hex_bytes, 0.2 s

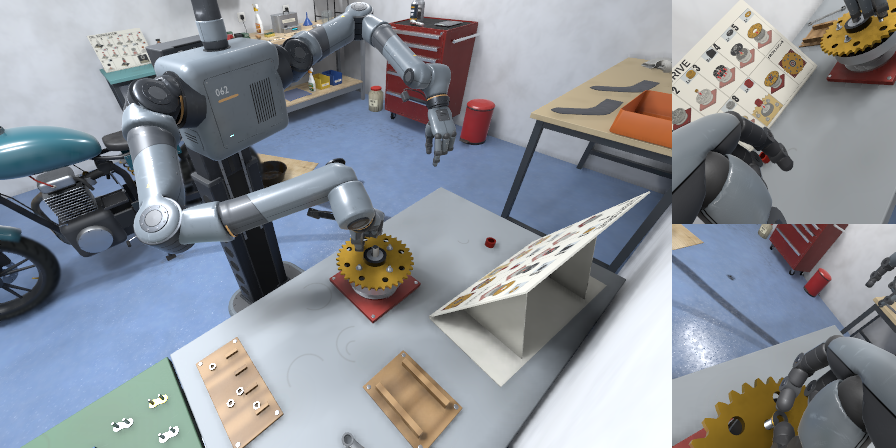R 36 553 560, 0 100 0, 41 0 91, 2, tips 17 32 107, 25 57 109, 6 45 65, -13 42 58. L 271 485 855, 0 100 0, -18 0 98, 36, tips 17 -10 124, 27 -82 125, 6 -44 75, -13 -40 67. Base. Camera 668, -4 66 75, 100 6 0

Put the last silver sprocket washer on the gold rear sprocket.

8057FB83A800800800FFF800800800800800800800800800800800800800800800800800800A12800800800800800800800800800800800800800800800
